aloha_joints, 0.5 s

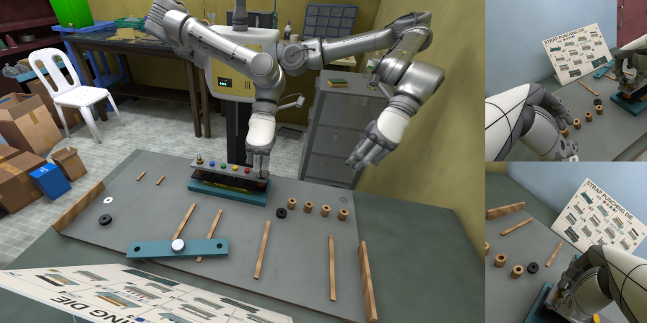R joints 116 9 -96 66 -96 68 -95, 611 229 107, 0 0 -100, 100 0 0, 13, tips 16 35 134, 25 65 135, 7 63 135, -11 46 60. L joints 34 110 -35 116 117 -38 15, 549 459 151, 0 -34 -94, -99 16 -6, 24, tips 15 -31 134, 25 -71 135, 7 -71 135, -11 -43 71. Torso joints 619. Base. Camera 1085 298 517, -75 -20 -63, -27 96 2
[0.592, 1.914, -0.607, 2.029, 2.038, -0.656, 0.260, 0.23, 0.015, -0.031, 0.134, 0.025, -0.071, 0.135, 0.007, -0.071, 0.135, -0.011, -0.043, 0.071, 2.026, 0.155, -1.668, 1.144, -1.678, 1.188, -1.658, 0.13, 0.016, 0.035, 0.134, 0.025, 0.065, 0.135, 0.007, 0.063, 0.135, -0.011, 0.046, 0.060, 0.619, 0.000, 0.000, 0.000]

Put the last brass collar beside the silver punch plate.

[0.592, 1.914, -0.607, 2.029, 2.038, -0.656, 0.259, 0.29, 0.015, -0.026, 0.134, 0.025, -0.076, 0.135, 0.007, -0.076, 0.135, -0.011, -0.043, 0.071, 2.024, 0.153, -1.671, 1.147, -1.681, 1.186, -1.653, 0.00, 0.016, 0.037, 0.134, 0.025, 0.064, 0.135, 0.007, 0.061, 0.135, -0.011, 0.047, 0.061, 0.619, 0.000, 0.000, 0.000]
